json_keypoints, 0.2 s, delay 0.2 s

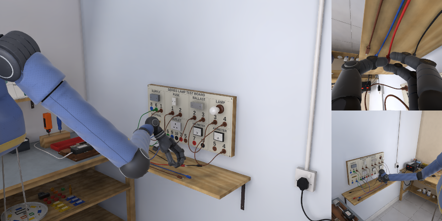R 791 -592 872, 10 -55 -83, 99 -5 16, 0, tips 0 -9 158, 15 16 162, -15 2 158. Base. Camera -832 -1059 1577, 92 31 -24, 32 -95 -1
{"arm": {"points": [778.6, -526.4, 971.8, 780.8, -591.7, 870.6, 800.6, -592.8, 873.7], "thumb": [0.0, -9.2, 158.4], "index": [15.2, 16.4, 161.6], "middle": [-15.2, 2.0, 157.8]}, "base": [0.0, 0.0, 0.000]}

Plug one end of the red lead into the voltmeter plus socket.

{"arm": {"points": [772.1, -529.9, 975.6, 789.7, -595.3, 876.0, 809.0, -590.6, 878.4], "thumb": [0.0, 2.8, 150.4], "index": [15.2, 2.4, 154.6], "middle": [-15.2, -4.1, 154.8]}}
